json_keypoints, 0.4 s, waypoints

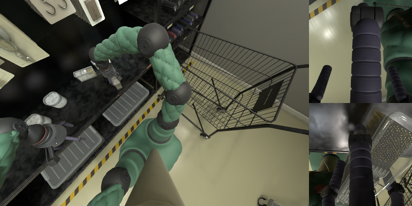R 513 -184 811, 8 -4 -100, 63 -78 8, 65. L 325 187 932, 0 0 -100, 0 -100 0, 102. Camera 9 -43 1457, 23 -28 -93, -77 -64 0
{"right": {"points": [504.1, -179.9, 930.3, 486.6, -151.1, 807.5, 540.1, -217.4, 814.0]}, "left": {"points": [324.9, 187.0, 1051.7, 324.7, 126.0, 931.8, 324.7, 248.0, 931.7]}}

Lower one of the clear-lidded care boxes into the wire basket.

{"right": {"points": [445.7, -321.3, 989.5, 429.3, -294.2, 867.8, 469.0, -358.2, 871.6]}, "left": {"points": [324.8, 186.6, 1051.8, 324.7, 125.6, 931.8, 324.7, 247.6, 931.9]}}
